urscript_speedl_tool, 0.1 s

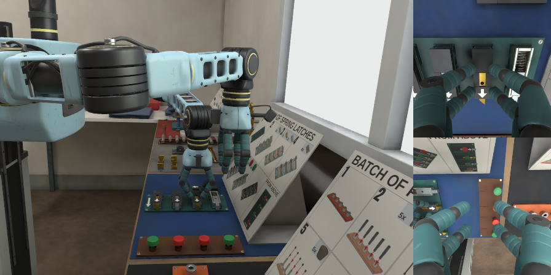R 66 228 702, 0 100 0, 10 0 -100, 30, tips 19 -24 131, 19 23 131, -19 23 131, -19 -23 131. L -14 379 889, 0 100 0, 100 0 9, 16, tips 19 16 131, 19 -16 131, -19 -17 131, -19 18 131. Base. Camera 419, 1 24 97, 100 -4 0

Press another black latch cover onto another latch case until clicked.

speedl(in_tool([0.000, 0.000, 0.000, 0.00, 0.00, 0.00]), a=5) # right
rq_move(185) # right
set_thumb([0.000, 0.000, 0.000]) # right
set_index([0.000, 0.000, 0.000]) # right
set_middle([0.000, 0.000, 0.000]) # right
set_ring([0.000, 0.000, 0.000]) # right
speedl(in_tool([0.063, 0.016, -0.030, 0.00, 0.00, 0.61]), a=5) # left
rq_move(217) # left
set_thumb([0.000, 0.000, 0.000]) # left
set_index([0.000, 0.000, 0.000]) # left
set_middle([0.000, 0.000, 0.000]) # left
set_ring([0.000, 0.000, 0.000]) # left
set_base([0.000, 0.000, 0.00])
